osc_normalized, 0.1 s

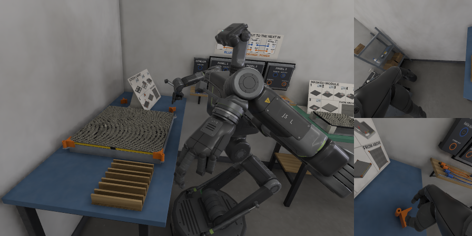R 164 -597 93, 21 -15 -97, -56 -83 0, 21, tips 15 22 124, 15 72 125, 7 44 74, -10 41 65, -21 39 59. L 357 474 347, 0 0 -100, -86 -51 0, 95, tips 15 8 124, 24 -101 126, 7 -101 125, -10 -40 66, -22 -39 60. Base. Camera 499 792 651, -23 -87 -44, -97 22 7

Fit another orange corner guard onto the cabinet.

[0.015, -0.006, -0.026, 0.000, 0.000, 0.000, 0.56, 0.000, 0.000, 0.000, 0.000, 0.000, 0.000, 0.000, 0.000, 0.000, 0.000, 0.000, 0.000, 0.000, 0.000, 0.000, 0.000, 0.000, 0.000, 0.000, 0.000, 0.000, -0.96, 0.000, 0.000, 0.000, 0.000, 0.000, 0.000, 0.000, 0.000, 0.000, 0.000, 0.000, 0.000, 0.000, 0.000, 0.000, 0.000, 0.000, 0.000]
